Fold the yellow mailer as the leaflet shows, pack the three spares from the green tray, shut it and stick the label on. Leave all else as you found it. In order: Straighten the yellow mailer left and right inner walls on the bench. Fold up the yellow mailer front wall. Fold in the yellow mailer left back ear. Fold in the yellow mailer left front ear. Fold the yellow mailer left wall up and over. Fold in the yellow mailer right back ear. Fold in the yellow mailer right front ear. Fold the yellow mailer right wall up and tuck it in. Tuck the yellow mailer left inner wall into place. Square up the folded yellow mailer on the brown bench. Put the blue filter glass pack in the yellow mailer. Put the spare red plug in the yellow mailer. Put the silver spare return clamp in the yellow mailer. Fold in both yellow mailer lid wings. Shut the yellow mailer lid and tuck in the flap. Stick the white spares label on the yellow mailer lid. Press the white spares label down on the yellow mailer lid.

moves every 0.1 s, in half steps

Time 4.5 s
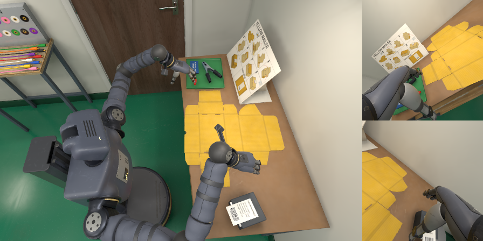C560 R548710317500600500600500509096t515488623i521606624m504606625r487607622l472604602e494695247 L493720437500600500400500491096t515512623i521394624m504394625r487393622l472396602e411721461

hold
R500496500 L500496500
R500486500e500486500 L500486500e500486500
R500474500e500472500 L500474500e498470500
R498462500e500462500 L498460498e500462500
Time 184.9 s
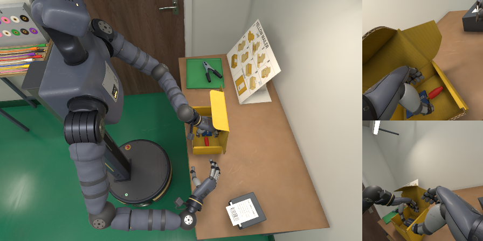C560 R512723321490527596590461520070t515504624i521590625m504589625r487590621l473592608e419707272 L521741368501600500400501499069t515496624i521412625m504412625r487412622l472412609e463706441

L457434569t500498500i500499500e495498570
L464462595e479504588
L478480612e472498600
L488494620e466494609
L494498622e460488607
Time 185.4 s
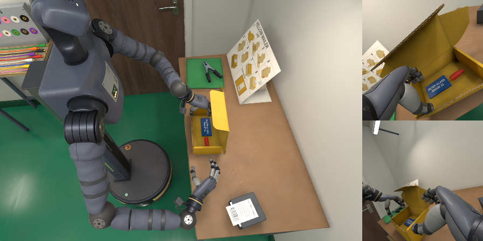C560 R512723322490527596590461520070t515504624i521590625m504589625r487590621l473592608e419707272 L514733396500600500400500499068t515495624i521412625m504412625r487411622l473410609e458705465

L498498622500498502500e454480603
L500498620e452474599
L504500620500496500500e449468591
L510498620500494500500e451464583
L516498618502490500500e453462571
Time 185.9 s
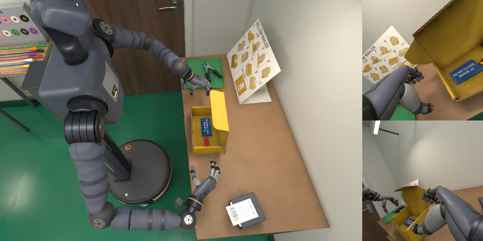C560 R512723322490527596590461520070t515504624i521590625m504589625r487590621l473592608e419707272 L515733429500600500400500495068t515495624i521412625m504412625r487411622l473410609e444697491

L520498618502488500500e457462561
L526498618502488500500e461462553
L530500616502486498500e467464545
L534500615502484498500
L534500615502482500500
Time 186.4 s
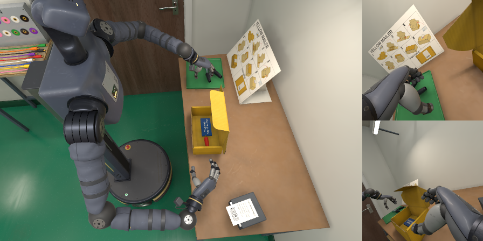C560 R512723322490527596590461520070t515504624i521590625m504589625r487590621l473592608e419707272 L523733461501600501402501482068t515495624i521412625m504412625r487411622l473410609e435688505

L536498615502482500500
L536500613502484498500
L534512611502484498500
L532528608502484498500
L530548600502486498500
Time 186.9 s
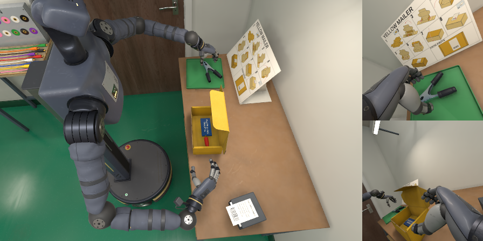C560 R512723322490527596590461520070t515504624i521590625m504589625r487590621l473592608e419707272 L531735488501600503405502468068t515495624i521412625m504412625r487411622l473410609e432683508

L527554588502486498500
L517514554e510494500
L504472518502498500500
L500490500
L498528496
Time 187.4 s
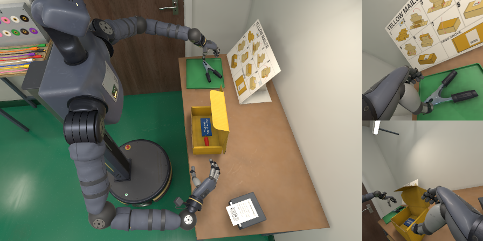C560 R512723322490527596590461520070t515504624i521590625m504589625r487590621l473592608e419707272 L535739501501600504407502463068t515495624i521412625m504412625r487411622l473410609e433682508

L500510496
L500474500
L500492502
L498532500
L498534498
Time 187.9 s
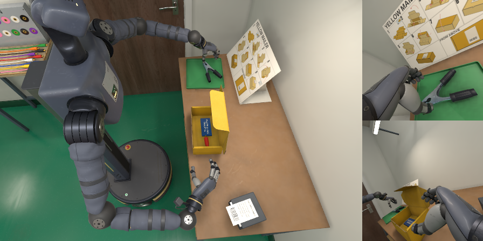C560 R512723322490527596590461520070t515504624i521590625m504589625r487590621l473592608e419707272 L535743501501600504407502463068t515495624i521412625m504412625r487411622l473410609e433684507

hold
hold
L500500498
hold
hold
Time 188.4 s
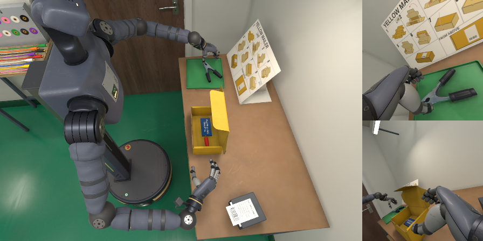C560 R512723322490527596590461520070t515504624i521590625m504589625r487590621l473592608e419707272 L535744501501600504407502463068t515495624i521412625m504412625r487411622l473410609e433685507

L500534500
L498568500
L498570500
L500550500
L500538500
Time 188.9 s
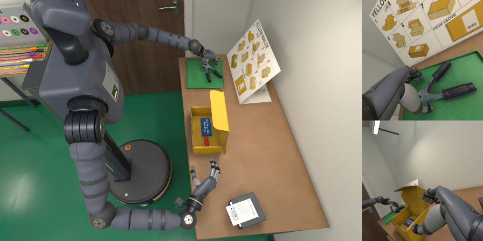C560 R512723322490527596590461520070t515504624i521590625m504589625r487590621l473592608e419707272 L535758500501600504407502463068t515495624i521412625m504412625r487411622l473410609e434690503

L498532500
L500518500
L500506500
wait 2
Lt500494500i500506500m500505500r500504500l500505500
hold
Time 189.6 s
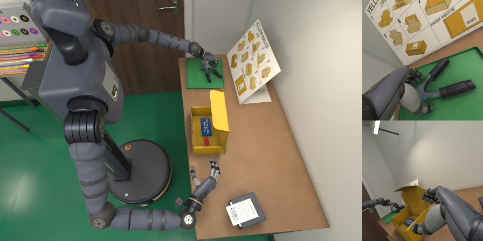C560 R512723322490527596590461520070t515504624i521590625m504589625r487590621l473592608e419707272 L535761500501600504407502463067t515495624i521413625m504412625r487412622l473411609e435692502

Li500506500m500505500r500504500l500505500
Lt500495500i500505500m500505500r500505500l500505500
Lt500495500i500505500m500505500r500505500l500506500
Lt500495500i500505500m500505500r500505500l500505500
Lt501495500i500505500m500505500r500505500l500505500
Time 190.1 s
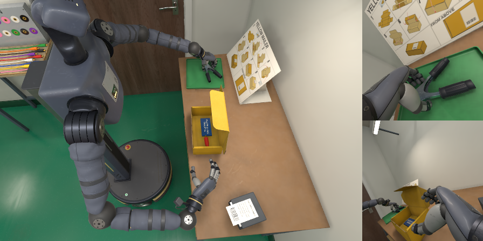C560 R512723322490527596590461520070t515504624i521590625m504589625r487590621l473592608e419707272 L535761500501600504407502463052t514489624i521422625m504421625r487419622l473421609e435692502

Lt501495500i500505500m500505500r500505500l500505500
Lt501495500i500505500m500505500r500506500l500505500
Lt501500500i500504500m500505500r500506500l500505500
Lt500501500i500504500m500505500r500506500l500505500
Li500504500m500505500r500506500l500505500
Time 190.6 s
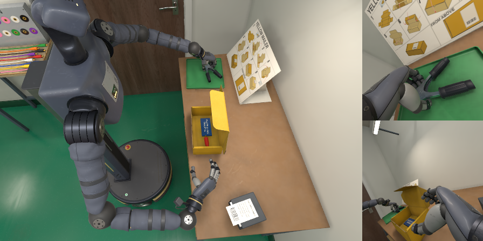C560 R512723322490527596590461520070t515504624i521590625m504589625r487590621l473592608e419707272 L535761500501600504407502463042t515486624i521430625m504430625r487429622l473429609e435692502

L500502500i500504500m500505500r500506500l500505500
Li500504500m500505500r500506500l500505500
Li500502500m500505500r500506500l500505500
Li500499500m500505500r500506500l500505500
Lt500492499i500503499m500502499l500502500
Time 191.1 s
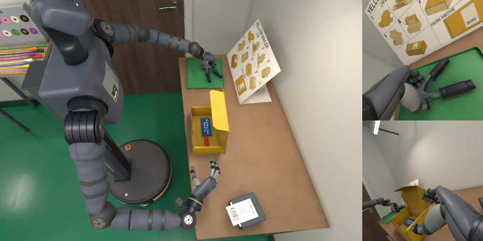C560 R512723322490527596590461520070t515504624i521590625m504589625r487590621l473592608e419707272 L535761500501600504407502463038t515487624i521432625m504435626r487437622l473436609e435692502

Lt501477497i500510498m500504498r500502499l500501500
Lt503465491i500516495m500507496r500503499
Lt503462489i499517494m500509496r501504498
Lt503462489i499520494m500511496r501506498l500501500
Li499521493l500502500
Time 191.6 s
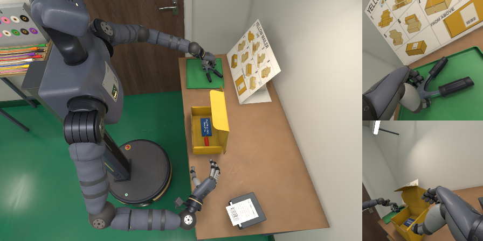C560 R512723322490527596590461520070t515504624i521590625m504589625r487590621l473592608e419707272 L534761500501600504407502463034t515483624i520433625m503436625r488438622l473438609e435692502

hold
Lm501511496
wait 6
L500476498
L498446492
L494416476500504498500e490466526
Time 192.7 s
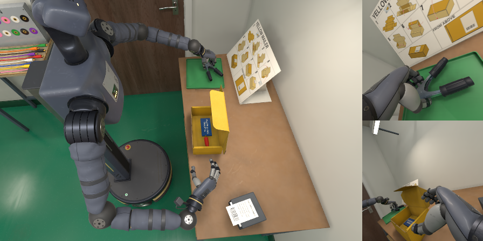C560 R512723322490527596590461520070t515504624i521590625m504589625r487590621l473592608e419707272 L534754499501600504407502463034t516484624i520434625m504436625r488439622l473439609e434690504

L487404452500508500500e488462528
L479420428500512500500
L473446408500514500500t501462489
L468470392500516500500
L468482384500518502500
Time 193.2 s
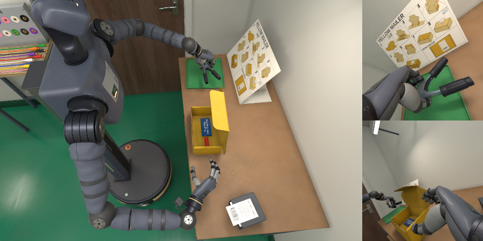C560 R512723322490527596590461520070t515504624i521590625m504589625r487590621l473592608e419707272 L528738479502600504404503473034t516484624i520434625m504436625r488439622l473439609e431685507

L466488381498520502500
L466488381498520500500
L464488381500518500500e524522476
L464488381500518500500
L466488381500520500500t500463488
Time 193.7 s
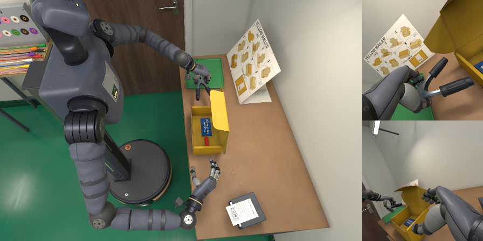C560 R512723322490527596590461520070t515504624i521590625m504589625r487590621l473592608e419707272 L518735444503600504400503493034t516484624i520434625m504436625r488439622l473439609e436692501

L468488388498518502500
L481492432498512502500
L494496478500504500500
hold
hold
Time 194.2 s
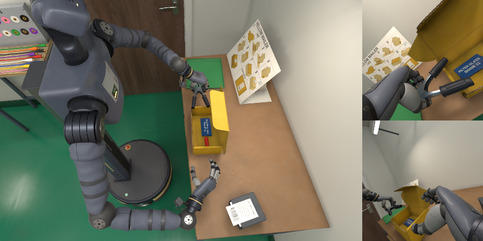C560 R512723322490527596590461520070t515504624i521590625m504589625r487590621l473592608e419707272 L515733432503600504400503499034t515483624i520433625m504436625r488439622l473439609e441696495

hold
hold
L501500444
L502500392e555534421
L502500366e564536401
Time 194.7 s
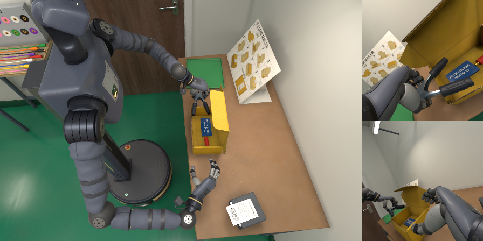C560 R512723322490527596590461520070t515504624i521590625m504589625r487590621l473592608e419707272 L515734421502600503400503499034t515483624i520434625m504436625r488439622l473439609e446700487

L504500368e558530397
L506504378t499463489r500504499e548524397
L512508394e540514405
L521522420
L529536446
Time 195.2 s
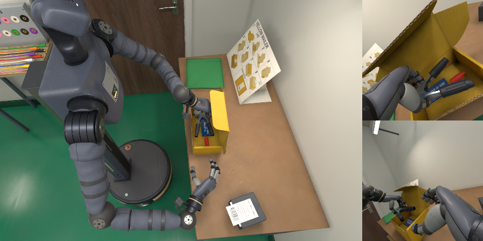C560 R512723321490527596590461520070t515504624i521590625m504589625r487590621l473592608e419707272 L519737389502600504400502499034t514483624i520434625m504436626r487438622l473439609e459706461

L524556472
L514572492
L504576502
L498568504
L498550502e490508500
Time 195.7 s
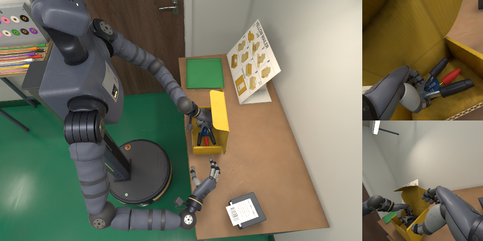C560 R512723322490527596590461520070t515504624i521590625m504589625r487590621l473592608e419707272 L521756387502600504400502499034t514483624i520434625m504436626r487438622l473439609e456710456

L500532500
L502514500
L498504500
hold
hold
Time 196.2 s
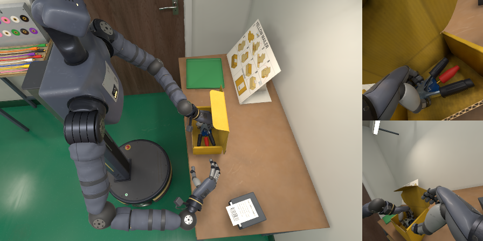C560 R512723322490527596590461520070t515504624i521590625m504589625r487590621l473592608e419707272 L521759387503600503400503499034t514483624i520434625m504436626r487438622l473439609e455710456

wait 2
L500500500t500480496i500511497m501506498r500503499
Lt500501500i500501500m500501500r500501500
Lt500501500i500498500m500499500r500498500l500498500
Lt500502500i500497500m500497500r500497500l500497500
Lt500502500i500496500m500496500r500495500l500495500
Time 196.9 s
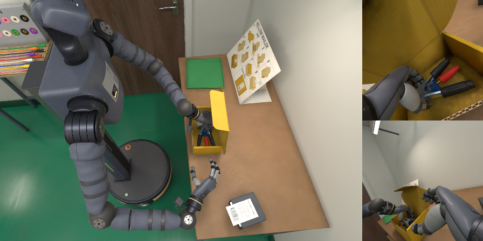C560 R512723322490527596590461520070t515504624i521590625m504589625r487590621l473592608e419707272 L521759387503600503400503499039t514487624i520431626m504433626r487436622l473437609e455710456

Li500494500m500491500r500490500l500490500
Lt501499500r500490499l500489500
Lt501495500l500490500
Lt501494500
Lt500494500i501500500m500500499r501499500
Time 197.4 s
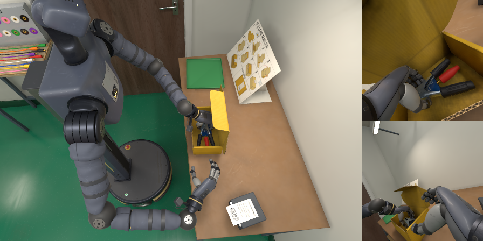C560 R512723322490527596590461520070t515504624i521590625m504589625r487590621l473592608e419707272 L521759387503600503400503499043t515484625i520426626m504425626r487425621l472424609e455710456

Lt500495500
Lt500496500
Lt500497500
Lt500497500
hold
